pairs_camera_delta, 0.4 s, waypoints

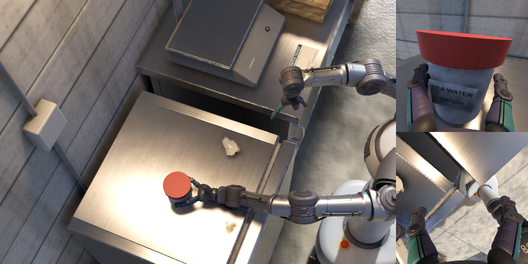R 281 -67 1720, 8 47 88, 91 -40 13, 83, tips 0 -54 93, 8 54 94, -8 54 94. L -55 182 1721, -98 -9 15, 15 -88 45, 83, tips 0 50 96, 8 -49 97, -8 -49 97. Camera 1646, -8 -46 -88

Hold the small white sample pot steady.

R: position x=+0 y=+0 z=+0 thumb thumb_x=+0 thumb_y=+0 thumb_z=+0 index index_x=+0 index_y=+0 index_z=+0 middle middle_x=+0 middle_y=+0 middle_z=+0 | L: position x=-11 y=-1 z=+1 rotation rx=+0.0 ry=-0.3 rz=-0.1 grip=-17 thumb thumb_x=+0 thumb_y=-12 thumb_z=+0 index index_x=+0 index_y=+13 index_z=+0 middle middle_x=+0 middle_y=+13 middle_z=+0
